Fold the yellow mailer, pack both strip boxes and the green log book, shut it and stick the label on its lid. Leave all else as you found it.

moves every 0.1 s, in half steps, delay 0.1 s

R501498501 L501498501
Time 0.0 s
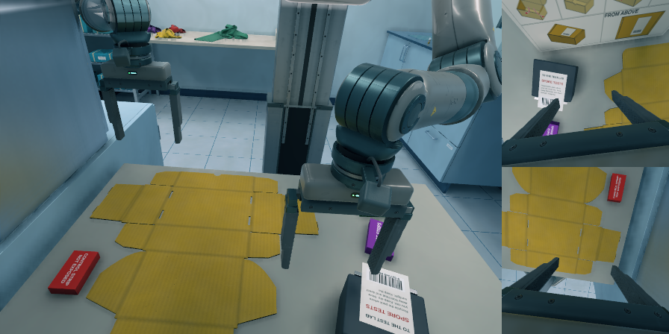C534 R448584395500600500400500505128e403519467 L540596318500600500400500505128e603535375

B499502494
B496506480
B493512462
B490518447
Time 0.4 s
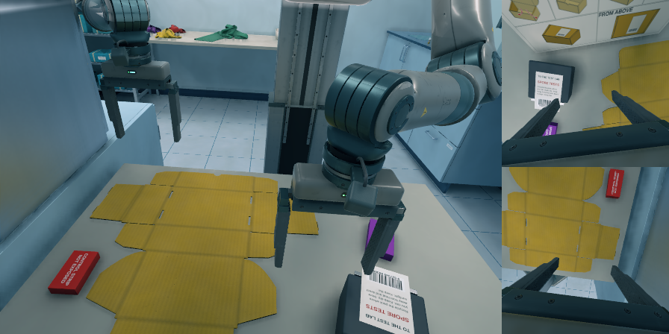C534 R447584399500600501400500508128e404519471 L536596319500600500400500508128e602535374

B488521438
B488521437
B490518445
L501500498 B493513459
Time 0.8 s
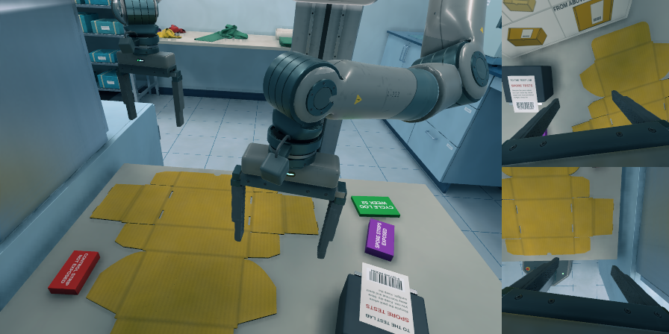C534 R445583424500600500403500525128e414519500 L519596329500600500403500525128e594535372

B496507478
hold
hold
hold
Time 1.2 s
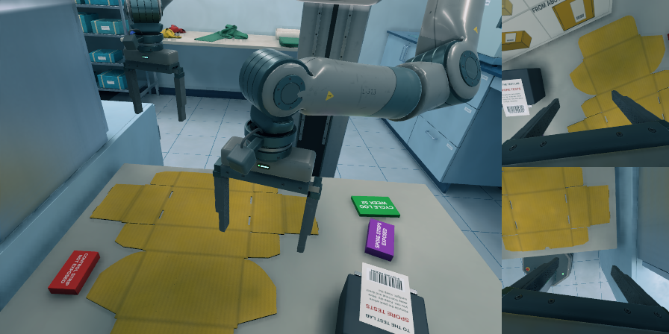C534 R445584430500600500405500531128e420519512 L514596332500600500405500531128e589534370

hold
hold
R505496503
hold
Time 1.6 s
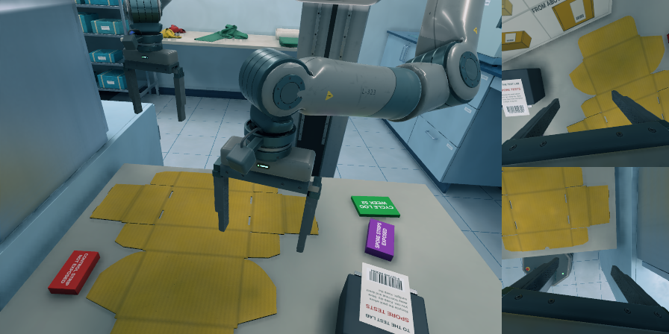C534 R445584431500600500405500531128e420519512 L514596332500600500405500530128e589535370

hold
hold
hold
hold
R501518487498494499482 L507502526500498500492
